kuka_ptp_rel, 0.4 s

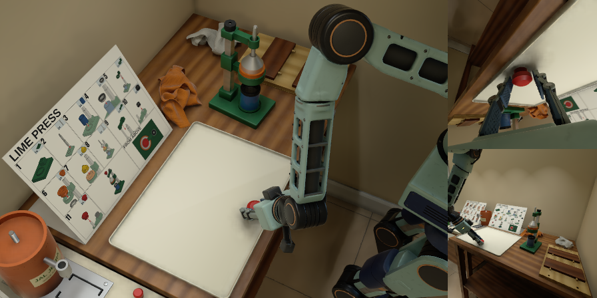R joints -31 63 32 118 77 -63 165, 382 274 34, 55 -22 -80, 37 93 0, 49. Torso joints 416. Base. Camera 34 836 1100, 39 -48 -78, -77 -64 1

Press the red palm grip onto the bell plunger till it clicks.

PTP_REL {A1 0.05, A2 -0.15, A3 0.00, A4 0.11, A5 0.03, A6 0.04, A7 -0.03}
GRIP(32.0)
